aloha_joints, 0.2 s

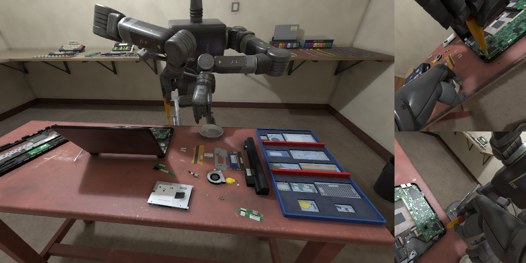R joints 118 26 -113 83 128 -111 -137, 454 -184 142, 1 -11 -99, -97 -23 1, 8, tips 14 30 124, 16 60 126, 7 45 63, -10 43 56, -22 41 51. L joints 88 15 -91 113 41 -83 80, 450 -63 43, 0 0 -100, -94 33 0, 9, tips 15 -30 125, 15 -64 126, 6 -43 75, -10 -40 66, -21 -39 60. Torso joints 176. Base. Camera 1098 -164 399, -83 12 -54, 16 99 -2
[1.532, 0.266, -1.583, 1.966, 0.720, -1.455, 1.393, 0.10, 0.015, -0.030, 0.125, 0.015, -0.064, 0.126, 0.006, -0.043, 0.075, -0.010, -0.040, 0.066, -0.021, -0.039, 0.060, 2.055, 0.446, -1.964, 1.451, 2.231, -1.933, -2.397, 0.08, 0.014, 0.030, 0.124, 0.016, 0.060, 0.126, 0.007, 0.045, 0.063, -0.010, 0.043, 0.056, -0.022, 0.041, 0.051, 0.176, 0.000, 0.000, 0.000]

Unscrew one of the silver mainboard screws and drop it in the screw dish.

[1.532, 0.266, -1.583, 1.966, 0.720, -1.455, 1.393, 0.10, 0.015, -0.029, 0.124, 0.015, -0.064, 0.126, 0.006, -0.044, 0.074, -0.010, -0.039, 0.066, -0.021, -0.039, 0.059, 2.055, 0.447, -1.965, 1.452, 2.230, -1.931, -2.397, 0.00, 0.015, 0.039, 0.122, 0.017, 0.050, 0.123, 0.007, 0.045, 0.063, -0.010, 0.043, 0.056, -0.022, 0.041, 0.051, 0.176, 0.000, 0.000, 0.000]
